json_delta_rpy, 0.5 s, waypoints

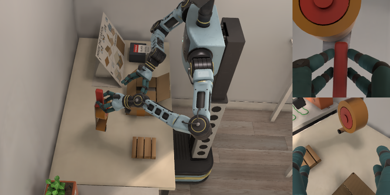R 384 131 259, 57 58 -58, 72 -70 0, 112, tips 19 -66 131, 19 66 131, -19 66 131, -19 -66 131. L 541 271 311, 88 -26 -41, 25 96 -9, 15, tips 19 15 130, 19 -16 131, -19 -16 131, -19 15 130. Base. Camera 400 1319 1609, -5 -64 -77, -100 1 6

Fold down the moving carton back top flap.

{"right": {"position": {"x": -5.9, "y": -3.6, "z": 2.3}, "rotation": {"roll": 0.1, "pitch": -0.2, "yaw": 0.0}, "thumb": {"thumb_x": -0.1, "thumb_y": 0.3, "thumb_z": 0.0}, "index": {"index_x": 0.0, "index_y": -0.5, "index_z": -0.4}, "middle": {"middle_x": 0.0, "middle_y": 0.0, "middle_z": -0.1}, "ring": {"ring_x": 0.0, "ring_y": 0.0, "ring_z": 0.2}}, "left": {"position": {"x": -7.8, "y": -3.7, "z": 5.2}, "rotation": {"roll": 0.0, "pitch": -0.2, "yaw": 0.0}, "grip": 0.00, "thumb": {"thumb_x": 0.0, "thumb_y": -25.0, "thumb_z": -13.0}, "index": {"index_x": 0.0, "index_y": 40.4, "index_z": -27.8}, "middle": {"middle_x": 0.0, "middle_y": 40.0, "middle_z": -29.0}, "ring": {"ring_x": 0.0, "ring_y": -37.1, "ring_z": -24.5}}, "base": {"forward": -89.2, "left": -82.8, "turn_left": 8.8}}
